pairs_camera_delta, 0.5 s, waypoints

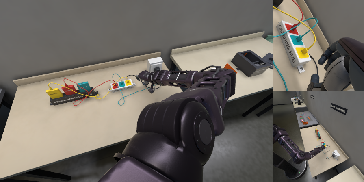R 29 -55 819, -13 35 93, -76 -63 13, 12, tips 14 22 91, 14 57 91, 6 37 62, -8 34 56, -18 33 50. Base. Head -61 53. Camera 718, 0 -60 -80

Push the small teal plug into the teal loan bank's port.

position x=+32 y=+21 z=+28 rotation rx=-24.8 ry=+2.7 rz=+23.3 grip=-1 thumb thumb_x=+0 thumb_y=+0 thumb_z=+0 index index_x=+0 index_y=+0 index_z=+0 middle middle_x=+0 middle_y=+0 middle_z=+0 ring ring_x=+0 ring_y=+0 ring_z=+0 little little_x=+0 little_y=+0 little_z=+0 | base forward=+0 left=+0 turn_left=+0.0 | head pan=+0.1 tilt=+0.0
